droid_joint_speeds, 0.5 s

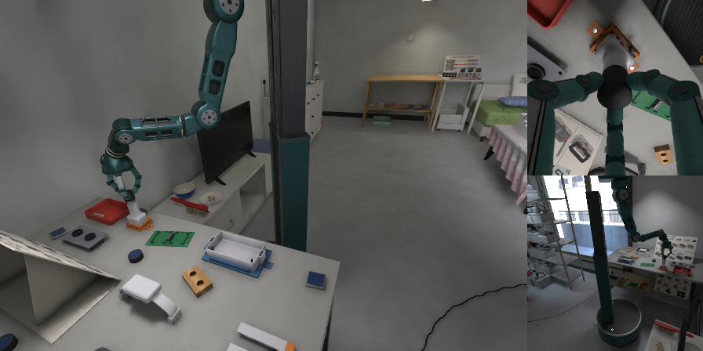R joints -17 13 83 -25 -64 -140, 505 87 149, 0 0 -100, -95 32 0, 29, tips 0 -22 152, 19 11 152, -21 12 152. Torso joints 838. Base. Camera 130 938 601, -13 -87 -47, -98 18 -6

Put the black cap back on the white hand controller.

[-0.13, 0.29, -0.46, -0.51, -0.76, 1.52, 0.90, 0.000, 0.001, -0.001, -0.005, -0.002, -0.002, 0.003, -0.002, -0.001, 0.000, 0.000, 0.000, 0.000]
